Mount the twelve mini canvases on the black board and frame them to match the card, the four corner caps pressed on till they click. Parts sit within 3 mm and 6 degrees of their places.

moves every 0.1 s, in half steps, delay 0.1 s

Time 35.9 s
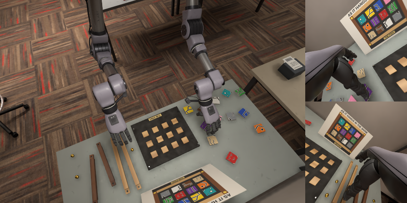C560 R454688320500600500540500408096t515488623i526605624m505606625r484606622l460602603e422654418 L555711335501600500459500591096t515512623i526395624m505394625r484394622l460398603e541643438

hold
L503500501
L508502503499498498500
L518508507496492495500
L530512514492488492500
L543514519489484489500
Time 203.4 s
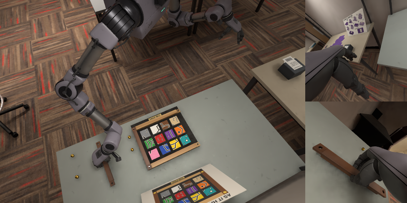C560 R417746293500600499413499451019t515530624i522564625m505564625r489540559l473539553e397646355 L610687467500600500406500534096t515512623i526395624m505394625r484394622l460398603e528679514

R549450523502466499500
R565470531502454499500r500501499l500501499
R575490533500448500500
R580500536500444500500
R580502536500442500500
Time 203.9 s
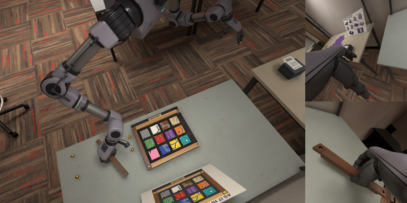C560 R434735300500600500439499420019t515530624i522564625m505564625r488542556l472540551e392640356 L610688467500600500406500534096t515512623i526395624m505394625r484394622l460398603e528679514

R579500534499442498500
R582500535501440497500
R582502535502440499500
R582502535500440500500
R580500536499442498500
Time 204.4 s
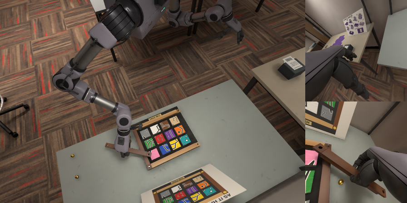C560 R454735309499600500486500401019t515530624i522564625m505564625r488542556l472540551e393649368 L610687467500600500406500534096t515512623i526395624m505394625r484394622l460398603e528679514

R580500536501444497500
R582500535501442497500
R582500535501442497500
R580500536501442497500
R580500536500442500500
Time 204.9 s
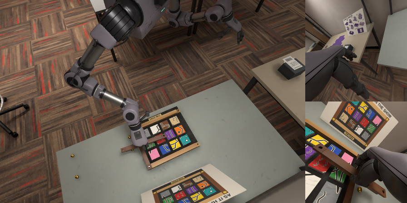C560 R476735319500600500539500408019t515530624i522564625m505564625r488542556l472540551e399659379 L610687467500600500406500534096t515512623i526395624m505394625r484394622l460398603e528679514

R580502536500442500500
R578500534501444497500
R579500534503442497500
R579500532502444499500
R582500535502442499500
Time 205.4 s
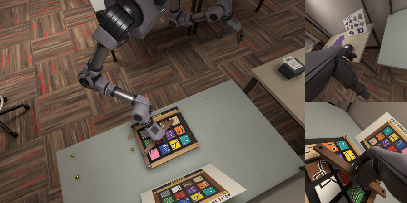C560 R497735328500600499581500441019t515530624i522564625m505564625r488542556l472540551e410669384 L610687467500600500406500534096t515512623i526395624m505394625r484394622l460398603e528679514

R583500537502442499500
R582498535502442499500
R580498536502442499500
R583500537502440499500
R582500535502442499500
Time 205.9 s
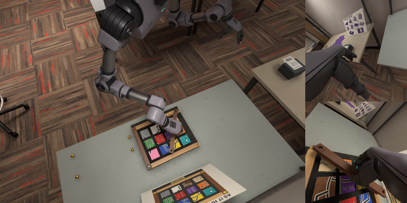C560 R519735337500600499600500492019t515530624i522564625m505564625r488542556l472540551e429679383 L610687467500600500406500534096t515512623i526395624m505394625r484394622l460398603e528679514

R574500532503448501500
R564502527503454501500
R548510521502466499500
R530522514502478499500
R515526509502488499500
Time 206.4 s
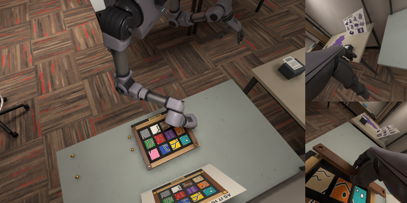C560 R538737346500600500592500539019t515530624i522564625m505564625r488542556l472540551e454684382 L610687467500600500406500534096t515512623i526395624m505394625r484394622l460398603e528679514

R508520503
R502512499500500500500
hold
hold
hold
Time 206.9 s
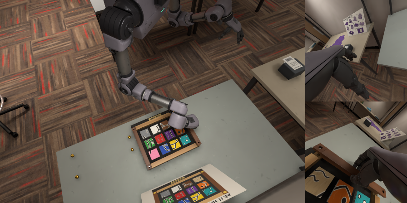C560 R540741346500600500591500542019t515530624i522564625m505564625r488542556l472540551e456684382 L610687467500600500406500534096t515512623i526395624m505394625r484394622l460398603e528679514

hold
R500502500
hold
R500504500
R498508501
R498510501498498501500
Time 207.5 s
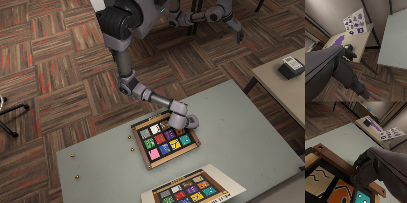C560 R540742346500600500591500542019t515530624i522564625m505564625r488542556l472540551e456684382 L610687467500600500406500534096t515512623i526395624m505394625r484394622l460398603e528679514

R501510502
R503510501500500500500
R500508500
R500506500
R500504500
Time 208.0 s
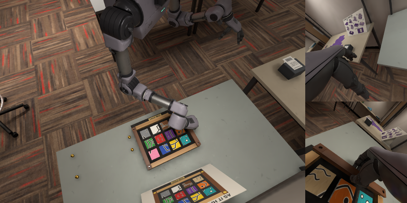C560 R540744346500600500591500542019t515530624i522564625m505564625r488542556l472540551e457684382 L610687467500600500406500534096t515512623i526395624m505394625r484394622l460398603e528679514

R500502500
hold
hold
R501502502
R503504501
R503508501
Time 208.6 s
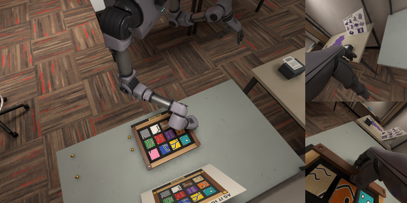C560 R540745347500600500591500542019t515530624i522564625m505564625r488542556l472540551e457684383 L610687467500600500406500534096t515512623i526395624m505394625r484394622l460398603e528679514

R502512499
R501512502
R501508502
R501504502
hold
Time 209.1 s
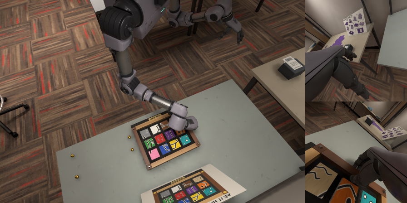C560 R540747347500600500591500542019t515530624i522564625m505563625r488542556l472540551e457684383 L610687467500600500406500534096t515512623i526395624m505394625r484394622l460398603e528679514

hold
Rt501510498i500495499m500495498
Rt500501500i500500501m500499500
R500502500t500499500i500501500m500501500
hold
R500502500t500500499i500501500m500501500
Ri500502500m500502500
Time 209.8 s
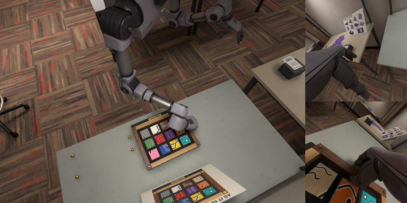C560 R540748347500600500591500542023t515527624i522565625m505565625r488542556l472540551e457684383 L610687467500600500406500534096t515512623i526395624m505394625r484394622l460398603e528679514

Rt500499500
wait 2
Rr500499502l500499502
Rr500499505l500499504
Rr500498506l501498505
Rr500499506l500498505
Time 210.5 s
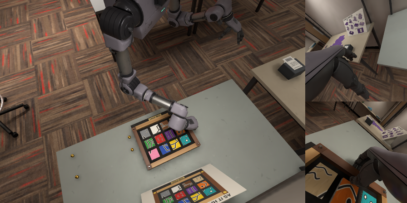C560 R540748347500600500591500542025t515526624i522567626m505566625r489541561l473539555e458684383 L610687467500600500406500534096t515512623i526395624m505394625r484394622l460398603e528679514

R500496500r500499505l500499504
R500488500
R493472499500496500500r500500502
R481454497500490500500l500500501
R457454492500480500500
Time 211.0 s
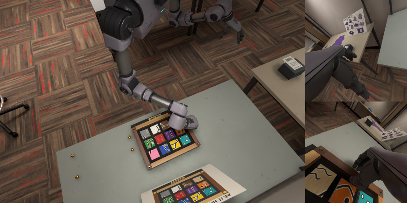C560 R539743347500600500590500544025t515526624i522567626m505566625r489540566l473538559e456684382 L610687467500600500406500534096t515512623i526395624m505394625r484394622l460398603e528679514

R429470487501468502500
R406486483501456502500
R387494480502446499500
R376500479502440499500
R374502480503438501500
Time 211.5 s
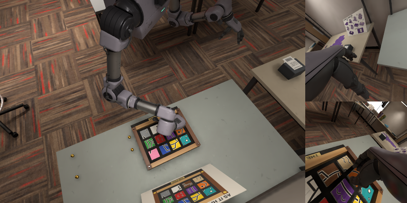C560 R512737342500600499561501579025t515526624i522567626m505566625r489540566l473538559e433676365 L610687467500600500406500534096t515512623i526395624m505394625r484394622l460398603e528679514

R376502479501438502500
R373500478501438502500
R370500479503438501500
R371502478503438501500
R373502478501438502500
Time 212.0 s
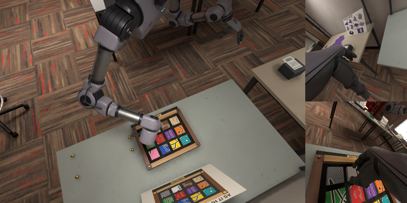C560 R478737337501600500508500600025t515526624i522567626m505566625r489540566l473538559e415660350 L610687467500600500406500534096t515512623i526395624m505394625r484394622l460398603e528679514

R373500478501440502500
R386504481501446502500
R406508483501454502500
R437512490500468500500
R463514494498482501500
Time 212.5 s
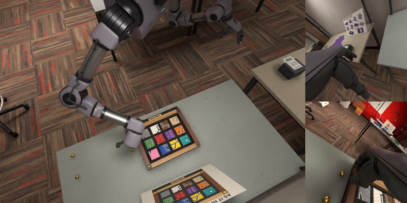C560 R452738333501600500465500594025t515526624i522567626m505566625r489540566l473538559e406649346 L610687467500600500406500534096t515512623i526395624m505394625r484394622l460398603e528679514

R484512498499494503500
R496506500501498502500
hold
hold
hold
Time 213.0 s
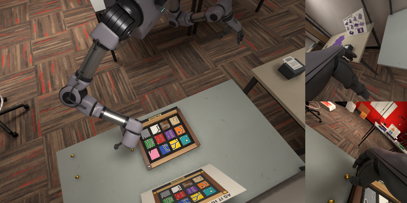C560 R448740332500600500460500592025t515526624i522567626m505566625r489540566l473538559e405649347 L610687467500600500406500534096t515512623i526395624m505394625r484394622l460398603e528679514

R500508500
R502516499
R503528501
R503538501
R501542502
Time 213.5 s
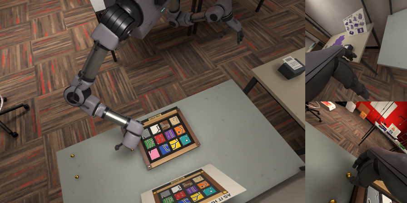C560 R449745332500600500460500592025t515526624i522567626m505566625r489540566l473538559e407654350 L610687467500600500406500534096t515512623i526395624m505394625r484394622l460398603e528679514

R500540500t500502500i500497500m500499500
R500530500t500505500i499494500m500495500
R501518502t500505500
R500508500t500505500i499494500m500495500
Rt500505500i499494500m500495500
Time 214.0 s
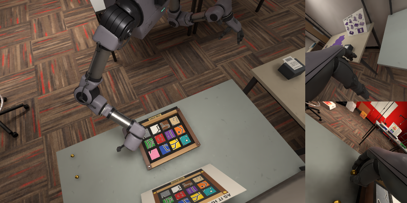C560 R449753332500600500460500592016t515530624i522562626m505562625r489540566l473538559e413662357 L610687467500600500406500534096t515512623i526395624m505394625r484394622l460398603e528679514

Ri500496500m500495500
Rt500500499i500499499m500495500
R500504500t500500499m500495500
Rt501506498i499494498m500499499
Rt501509499i499493499m500499499r500500497l500500498
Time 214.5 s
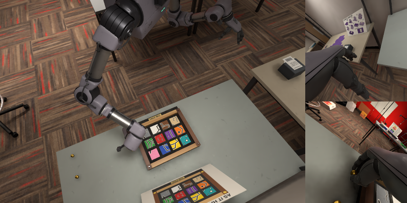C560 R449753332500600500460500592012t515531624i522560625m505557626r489540566l473538559e413662357 L610688467500600500406500534096t515512623i526395624m505394625r484394622l460398603e528679514

Rm500500499
Rm500499499r500500497l500500497
Rt501508498m500498499r500500497
R501502502
R501494502r500501497l500500498
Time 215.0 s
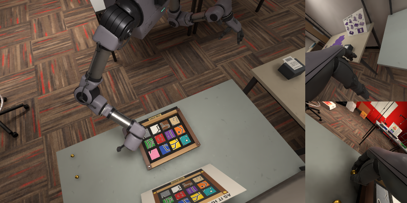C560 R449753332500600500460500592011t515532625i521559626m505558625r489540561l473538556e413662357 L610688467500600500406500534096t515512623i526395624m505394625r484394622l460398603e528679514

R500482500
R499460498
R502440499r500501499l500501499
R511438506500506500500
R529448516500514500500
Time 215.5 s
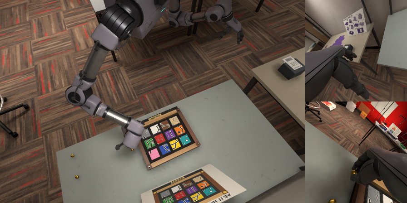C560 R449743332500600499460500592011t514532625i521559626m505558625r488541559l473538554e407655352 L610687467500600500406500534096t515512623i526395624m505394625r484394622l460398603e528679514

R556470530502524499500
R581490544502536499500
R601500555502546499500
R615500562500550500500
R617500561499550498500
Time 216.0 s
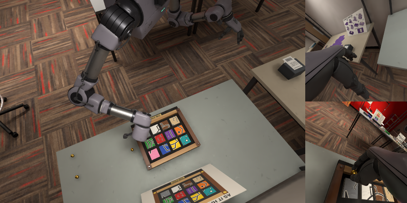C560 R473737345499600500496500600011t514532625i521559626m505558625r488542559l473539554e412661356 L610687467500600500406500534096t515512623i526395624m505394625r484394622l460398603e528679514

R618500563499552498500
R615500562500552500500
R613500561500550500500
R610500560499548498500
R609500558499548498500
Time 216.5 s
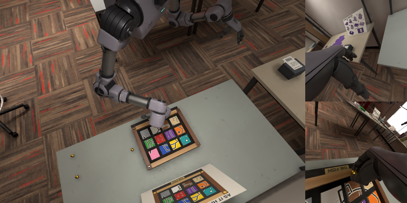C560 R502737360499600500539500592011t514532625i521559626m505558625r488542559l473539554e426676375 L610687467500600500406500534096t515512623i526395624m505394625r484394622l460398603e528679514

R605500558499546498500
R595500551499540498500
R568504538500530500500
R542510523500520500500
R520514511
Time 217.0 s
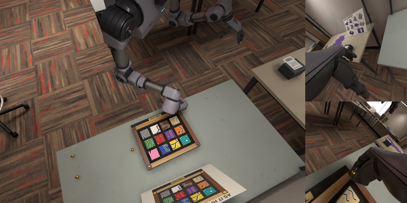C560 R527738374499600501570500571011t514532625i521559626m505558625r488542559l473539554e451683404 L610687467500600500406500534096t515512623i526395624m505394625r484394622l460398603e528679514

R506514504497502499500
R500510500
hold
hold
hold
hold
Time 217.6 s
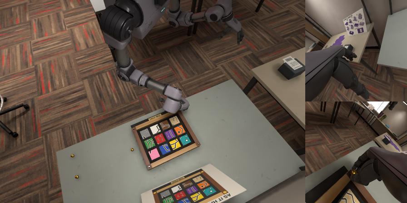C560 R528741374500600500571500570011t514532625i521559626m505558625r488542559l473539554e451683405 L610687467500600500406500534096t515512623i526395624m505394625r484394622l460398603e528679514

R500502500
R500506500502500499500
R500508500
R500508500
R500510500
R500508500
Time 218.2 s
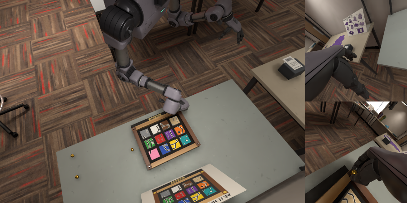C560 R528743374500600500571500570011t514532625i521559626m505558625r488542559l473539554e451683404 L610687467500600500406500534096t515512623i526395624m505394625r484394622l460398603e528679514

R499506498
hold
R500500500
hold
hold
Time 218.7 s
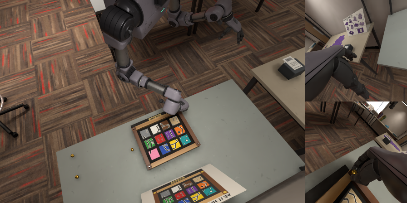C560 R528743374500600500571500570011t514532625i521559626m505558625r488542559l473539554e451683404 L610687467500600500406500534096t515512623i526395624m505394625r484394622l460398603e528679514

Rt501504499i500497499m500499499
Rt500501500i500499500m500499500
Rt500499500i500501500m500501500
Ri500501500m500501500
Rt500499500i500501500m500502500
Rt500499500i500501500
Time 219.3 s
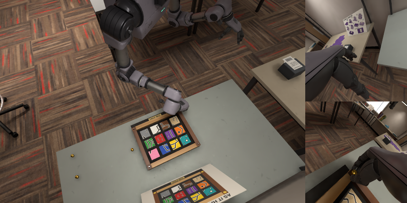C560 R528743374500600500571500570014t514531625i522561627m505559625r488542559l473539554e451683404 L610687467500600500406500534096t515512623i526395624m505394625r484394622l460398603e528679514

Rt500495500i500505500m500505500
Rt501496500i501506499r500499503l500499503
Rt501498500i500504499m500504500r500499505l500499504
Rt501501499i500501499r500499505l500499504
Rr500499504l500500503
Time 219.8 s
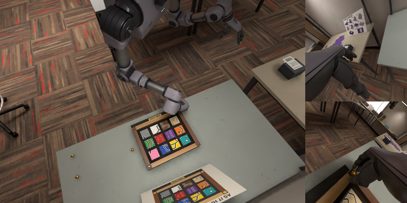C560 R528743374500600500571500570023t515527625i522566626m505564625r489541561l473538556e451683404 L610687467500600500406500534096t515512623i526395624m505394625r484394622l460398603e528679514

hold
Rt500501500r500500502
R500502500
hold
hold
R500492500
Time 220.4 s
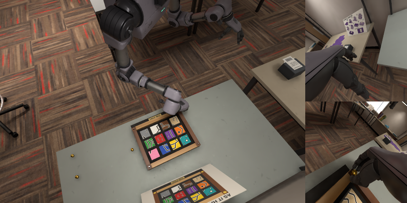C560 R528744374500600500571500570021t515529624i522565625m505565625r489540566l473538559e451683404 L610687467500600500406500534096t515512623i526395624m505394625r484394622l460398603e528679514

R498478501
R498478501
R500490500
hold
hold
